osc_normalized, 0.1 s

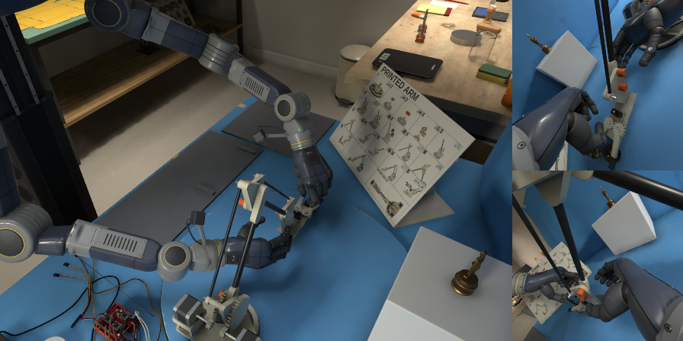R 608 23 128, 11 97 -20, 99 -11 1, 49, tips 15 15 124, 21 79 125, 4 78 125, -13 79 121, -28 81 110. L 644 155 107, 6 0 -100, -73 68 -5, 8, tips 17 -31 107, 18 -63 108, 6 -43 74, -10 -41 66, -21 -39 59. Base. Camera 838 -548 816, -33 69 -65, 90 43 -1

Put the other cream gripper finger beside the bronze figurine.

[-0.038, -0.038, 0.018, -0.021, -0.001, 0.000, -0.02, 0.000, 0.000, 0.000, 0.000, 0.000, 0.000, 0.000, 0.000, 0.000, 0.000, 0.000, 0.000, 0.000, 0.000, 0.000, -0.039, 0.024, 0.031, 0.000, 0.000, 0.018, 0.84, 0.000, 0.000, 0.000, 0.000, 0.000, 0.000, 0.000, 0.000, 0.000, 0.000, 0.000, 0.000, 0.000, 0.000, 0.000, 0.000, 0.000, 0.000]
